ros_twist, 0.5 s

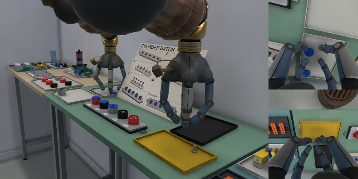R 519 -384 114, 0 0 -100, 71 70 0, 23, tips 0 -21 179, 21 0 178, 0 21 178, -21 0 179. L 683 274 37, 0 0 -100, -83 55 0, 60, tips 0 40 179, 40 0 179, 0 -40 179, -39 0 178. Base. Camera 11 -828 371, 58 77 -26, 80 -60 1

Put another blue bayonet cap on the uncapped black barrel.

right_twist: {linear: {x: 0.000, y: 0.000, z: 0.000}, angular: {x: 0.00, y: 0.00, z: 0.00}}
right_gripper: {position: 0.023}
right_thumb: {thumb_x: 0.000, thumb_y: 0.000, thumb_z: 0.000}
right_index: {index_x: 0.000, index_y: 0.000, index_z: 0.000}
right_middle: {middle_x: 0.000, middle_y: 0.000, middle_z: 0.000}
right_ring: {ring_x: 0.000, ring_y: 0.000, ring_z: 0.000}
left_twist: {linear: {x: 0.003, y: 0.000, z: -0.014}, angular: {x: 0.00, y: 0.00, z: 0.00}}
left_gripper: {position: 0.060}
left_thumb: {thumb_x: 0.000, thumb_y: 0.000, thumb_z: 0.000}
left_index: {index_x: 0.000, index_y: 0.000, index_z: 0.000}
left_middle: {middle_x: 0.000, middle_y: 0.000, middle_z: 0.000}
left_ring: {ring_x: 0.000, ring_y: 0.000, ring_z: 0.000}
cmd_vel: {linear: {x: 0.000, y: 0.000}, angular: {z: 0.000}}
